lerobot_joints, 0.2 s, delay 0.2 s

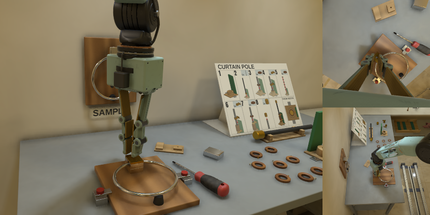R joints 44 57 87 0 36 -166, 660 -617 78, 0 0 -100, -85 -53 0, 16. Torso joints 182. Camera 44 -387 383, 86 -43 -28, -43 -90 6
{"j1.pos": 44.4, "j2.pos": 56.7, "j3.pos": 87.0, "j4.pos": -0.1, "j5.pos": 36.4, "j6.pos": -166.2, "grip.pos": 9, "t1.pos": 181.8}

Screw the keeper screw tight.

{"j1.pos": 44.5, "j2.pos": 57.1, "j3.pos": 86.9, "j4.pos": -0.1, "j5.pos": 36.1, "j6.pos": -166.3, "grip.pos": 9, "t1.pos": 181.8}
